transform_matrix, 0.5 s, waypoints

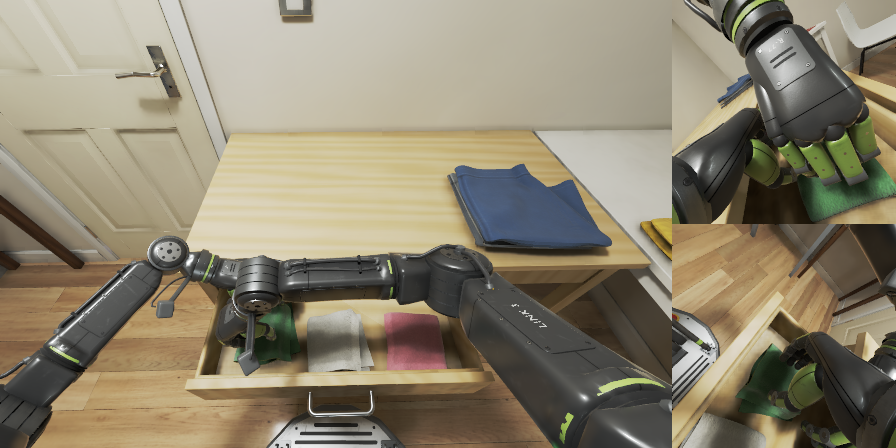R 297 166 761, 7 -25 -96, -5 96 -26, 48, tips 15 15 124, 21 78 125, 4 78 125, -12 79 122, -28 81 109. L 376 154 764, -6 -33 -94, -5 94 -33, 48, tips 15 -15 124, 21 -78 126, 4 -79 125, -13 -79 122, -27 -81 109. Base. Head 0 49. Camera 100 2 1345, 66 0 -75, 0 -100 0
right matrix: -0.996 -0.054 0.070 0.297 -0.070 0.965 -0.253 0.166 -0.054 -0.257 -0.965 0.761; gripper: 0.048; thumb: 0.015 0.015 0.124; index: 0.021 0.078 0.125; middle: 0.004 0.078 0.125; ring: -0.012 0.079 0.122; little: -0.028 0.081 0.109
left matrix: -0.997 -0.053 -0.065 0.376 -0.028 0.943 -0.331 0.154 0.079 -0.328 -0.941 0.764; gripper: 0.048; thumb: 0.015 -0.015 0.124; index: 0.021 -0.078 0.126; middle: 0.004 -0.079 0.125; ring: -0.013 -0.079 0.122; little: -0.027 -0.081 0.109
base: 0.000 0.000 0.000
head: 0.001 0.852

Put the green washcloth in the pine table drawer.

right matrix: -0.996 -0.055 0.069 0.292 -0.062 0.993 -0.096 0.154 -0.064 -0.100 -0.993 0.881; gripper: 0.049; thumb: 0.015 0.014 0.125; middle: 0.004 0.079 0.126
left matrix: -0.996 -0.049 -0.068 0.373 -0.036 0.983 -0.179 0.142 0.075 -0.176 -0.981 0.883; index: 0.021 -0.079 0.126
head: 0.000 0.852
